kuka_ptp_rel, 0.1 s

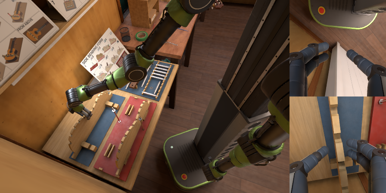R joints 6 34 44 -23 -52 -136, 682 -306 955, -9 8 -99, -76 63 12, 34, tips 0 -26 145, 12 25 146, -12 25 146. L joints -3 -17 40 2 -63 1, 35 220 661, 0 0 -100, -100 0 0, 34, tips 0 26 146, 12 -25 147, -12 -25 147. Torso joints 841. Base. Camera 388 295 1846, -9 -56 -83, -95 30 -10

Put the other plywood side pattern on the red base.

R: PTP_REL {A1 -0.01, A2 0.10, A3 -0.53, A4 -0.15, A5 0.39, A6 0.24}
R: GRIP(33.3)
L: GRIP(34.1)
